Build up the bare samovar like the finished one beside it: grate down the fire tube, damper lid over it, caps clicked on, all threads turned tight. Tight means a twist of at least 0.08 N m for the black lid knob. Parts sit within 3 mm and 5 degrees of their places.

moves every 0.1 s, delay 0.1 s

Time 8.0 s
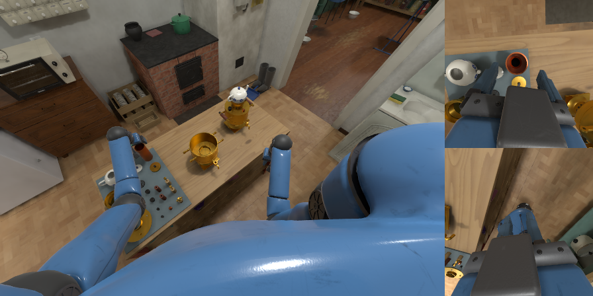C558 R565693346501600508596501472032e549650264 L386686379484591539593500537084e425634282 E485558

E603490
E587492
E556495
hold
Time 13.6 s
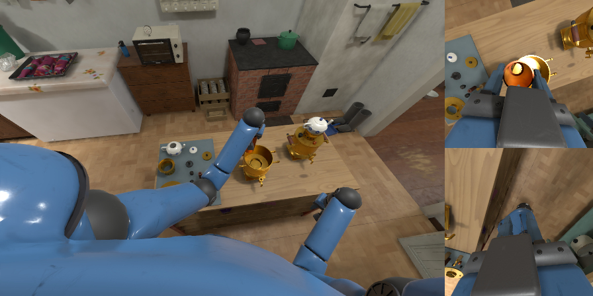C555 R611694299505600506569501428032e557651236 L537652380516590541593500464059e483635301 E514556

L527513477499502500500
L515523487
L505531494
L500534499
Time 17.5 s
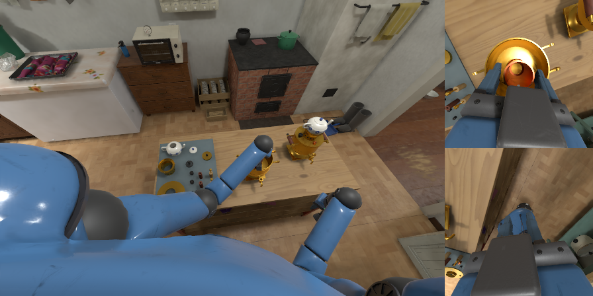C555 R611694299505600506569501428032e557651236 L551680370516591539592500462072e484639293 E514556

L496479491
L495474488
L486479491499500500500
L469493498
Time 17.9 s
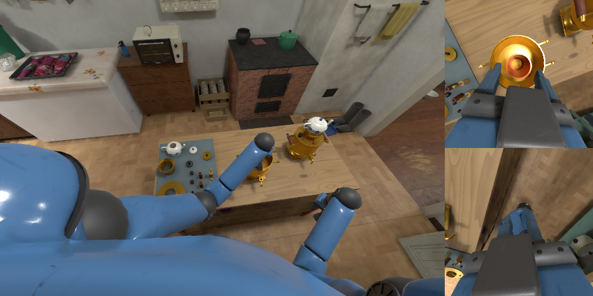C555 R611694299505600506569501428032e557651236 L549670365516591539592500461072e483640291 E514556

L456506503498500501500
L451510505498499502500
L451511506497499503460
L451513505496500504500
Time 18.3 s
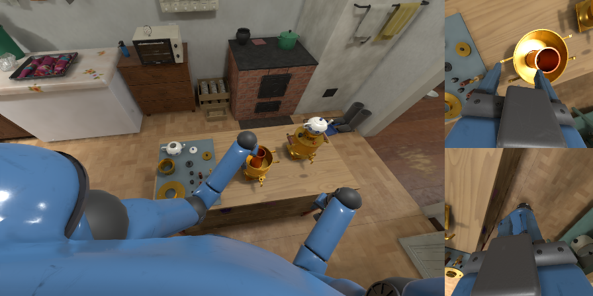C555 R611694299505600506569501428032e557651236 L530672367514592536593501462072e474644288 E514556

L452515505494500504500
L453517506493500505500
L454519507492500505500
L454521506490500505500
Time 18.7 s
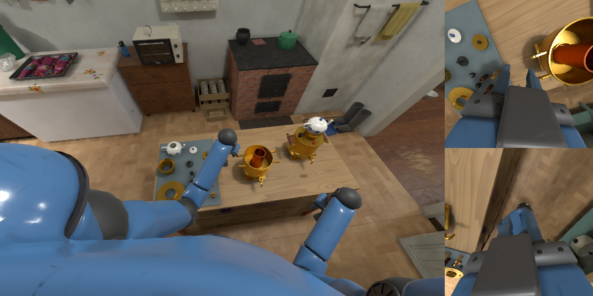C555 R611694299505600506569501428032e557651236 L508679369508596528592503461032e466646287 E514556

L454522507488500505500
L455522507488500505500
L456523507487500504500
L457523507487500502500
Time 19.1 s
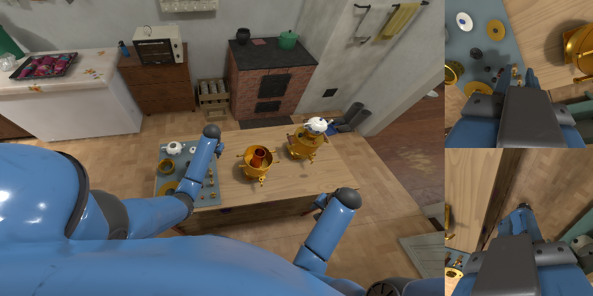C555 R611694299505600506569501428032e557651236 L488689372502599510592502461032e462645291 E514556

L457522507488500501500
L457523507490500501500
L457523508493500500500
L458522509
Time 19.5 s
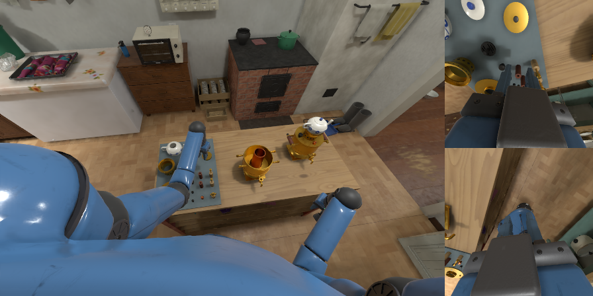C555 R611694299505600506569501428032e557651236 L471699375500600494592497461032e458642300 E514556

L458523510501500500500
L459523509505499501500
L466520507506499501500
L477516505506499501500
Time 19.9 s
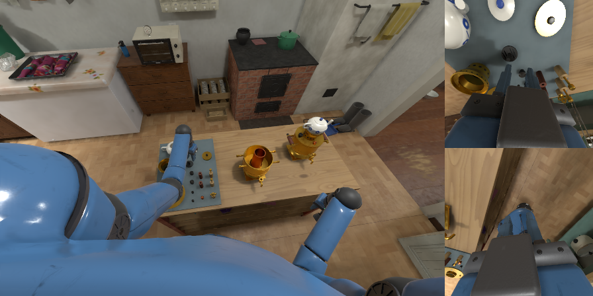C555 R611694299505600506569501428032e557651236 L451710380501600495592497461032e451640304 E514556

L487510504504500501500
L495504501502500501500
L499500501
hold
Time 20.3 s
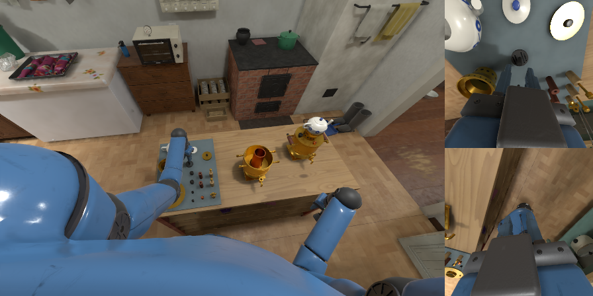C555 R611694299505600506569501428032e557651236 L446714381500600499592500462032e449641303 E514556

hold
hold
L501509500
L502518500501500499500
L502520500
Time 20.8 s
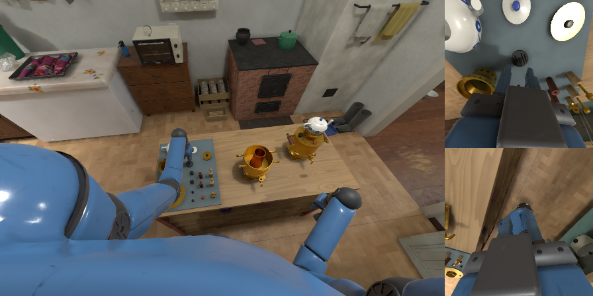C555 R611694299505600506569501428032e557651236 L446714382500600500592500462032e449640304 E514556

L501517500500500500468
L500510500
L500504501
hold
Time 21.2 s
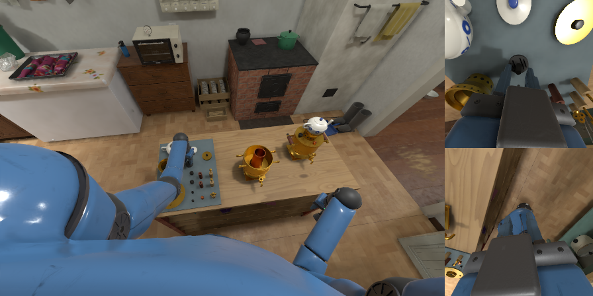C555 R611694299505600506569501428032e557651236 L446723381500600500592500462032e449639305 E514556

hold
hold
hold
hold
L500489499
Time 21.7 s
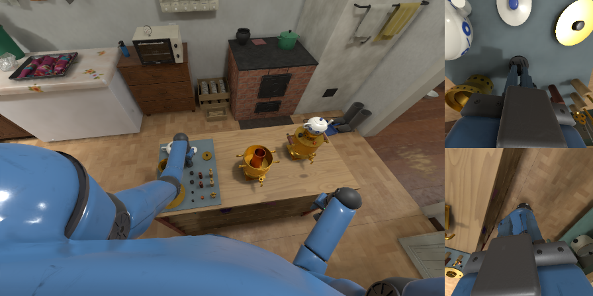C555 R611694299505600506569501428032e557651236 L446723382500600500592500462011e449639306 E514556

L503478499
L517471500501501500500
L532469499501502501500
L540468499
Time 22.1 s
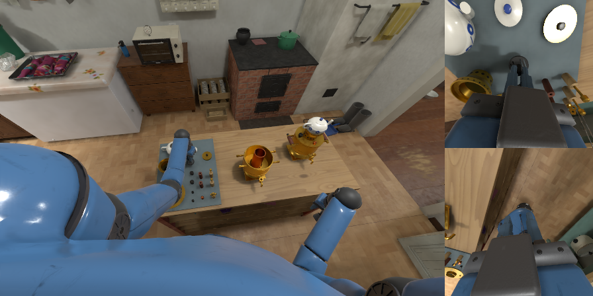C555 R611694299505600506569501428032e557651236 L452713381500600501592500461011e451641303 E514556

L542469498500502500500
L543470497
L543470497499502500500
L543469497499502500500
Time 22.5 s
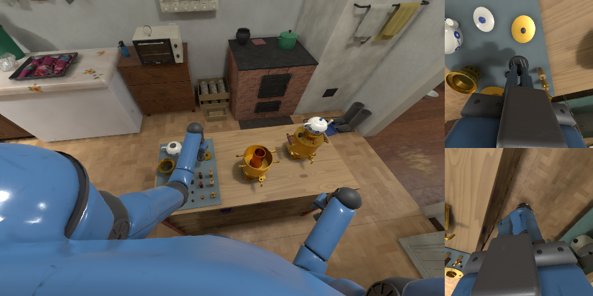C555 R610694299505600506569501428032e556651236 L468701381499600501591501459011e456642301 E514556

L543470497500502500500
L543470497
L543470497499501500500
L543470496
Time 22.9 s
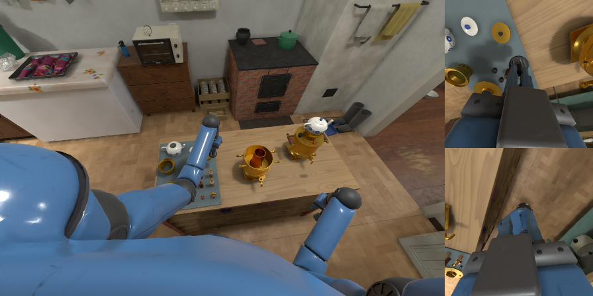C555 R611694299505600506569501428032e557651236 L489687379499600501590502456011e464640303 E514556

L544470496
L544471496500499500500
L544472495500498500500
L546475494500498500500
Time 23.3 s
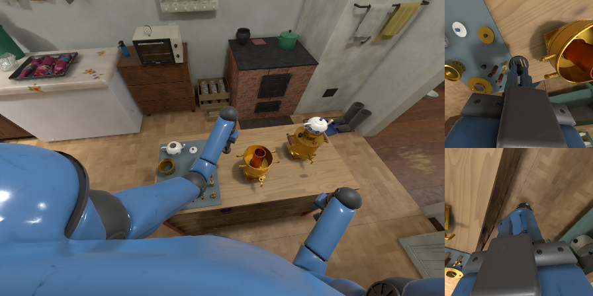C555 R611694299505600506569501428032e557651236 L509674377498600501590502457011e473635307 E514556

L547478493500498500500
L548482492501497500500
L549486491501497499500
L549492488500498498500
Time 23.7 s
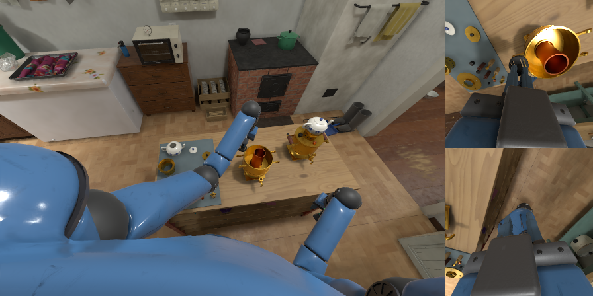C555 R611694299505600506569501428032e557651236 L530665374498600501592503460011e485629310 E514556

L547496487
L535501489
L522504492499500499500
L510503495
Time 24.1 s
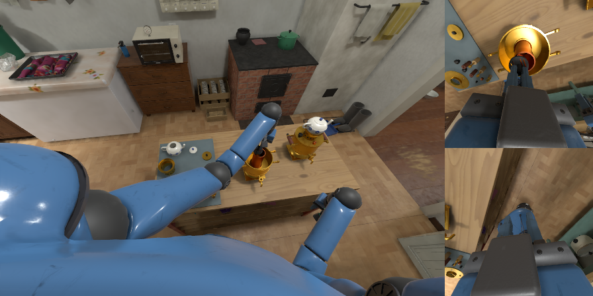C555 R610694299505600506569501428032e556651236 L548664369499600501592501461011e495622311 E514556

L503500498500500499500
hold
L500500500
hold
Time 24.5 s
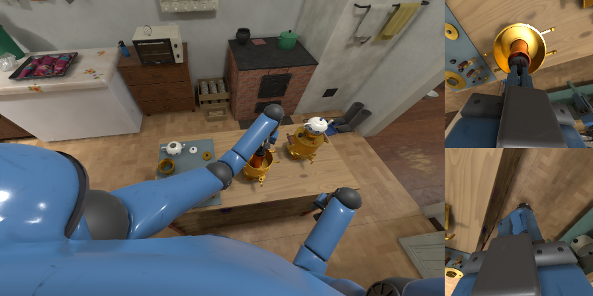C555 R611694299505600506569501428032e557651236 L550665368500600500592500462011e497622310 E514556

hold
hold
hold
hold
L500501500501500499500
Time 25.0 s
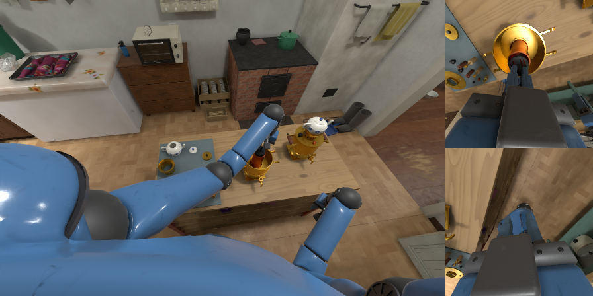C555 R610694299505600506569501428032e557651236 L550665368500600500592500461011e496622310 E514556

L501503501
L501507500
L501511500
L500518500
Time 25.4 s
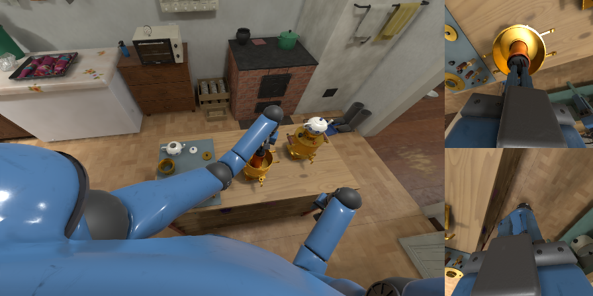C555 R611694299505600506569501428032e557651236 L550666368501600501592500462011e496622310 E514556

L500523500
L499526500
L500528500
L500528499
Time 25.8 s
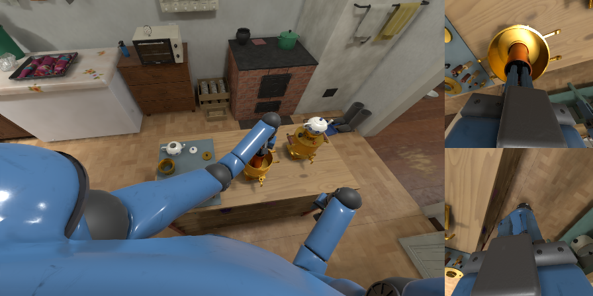C555 R611694299505600506569501428032e557651236 L550676368501600501592500461011e495623309 E514556

L500528499
L500528500
L500525500
L499519500
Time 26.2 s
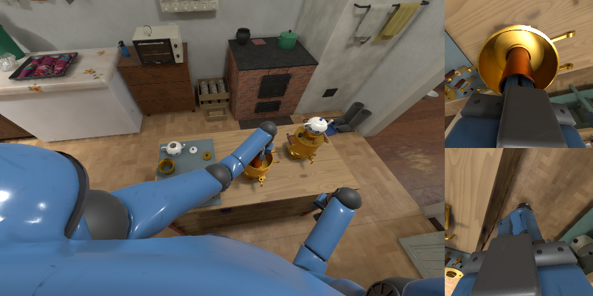C555 R611694299505600506569501428032e557651236 L550689368501600501592500461011e496623310 E514556

L500513500
L500506500
hold
hold
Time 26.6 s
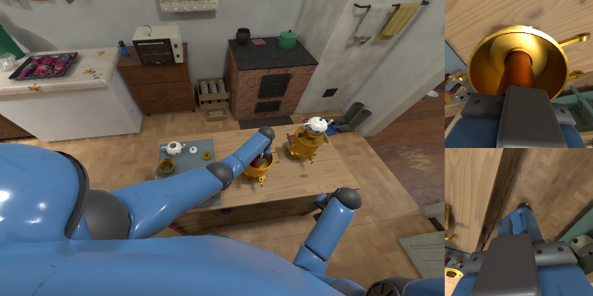C555 R611694299505600506569501428032e557651236 L550696368501600501592500461011e496622310 E514556

L500499499500500500510
L500500499500500500504
L500500500
hold
hold
